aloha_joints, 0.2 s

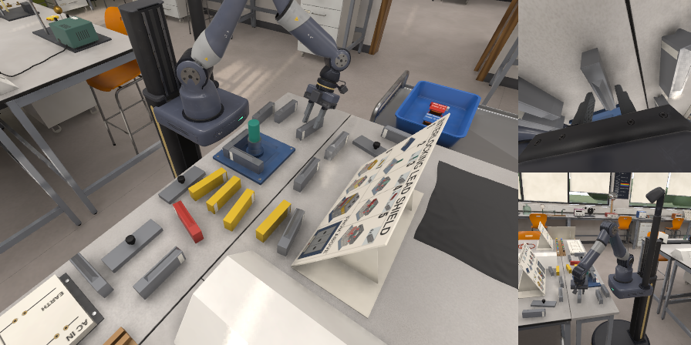R joints -32 45 84 -20 70 -38, 450 163 45, -8 -42 -90, 98 -18 0, 40. Torso joints 559. Base. Camera 820 -595 644, -44 54 -72, 79 61 -3
[-0.561, 0.791, 1.459, -0.342, 1.222, -0.663, 0.36, 0.559, 0.000, 0.000, 0.000]

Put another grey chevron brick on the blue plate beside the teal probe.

[-0.561, 0.823, 1.465, -0.346, 1.184, -0.648, 0.36, 0.559, 0.000, 0.000, 0.000]
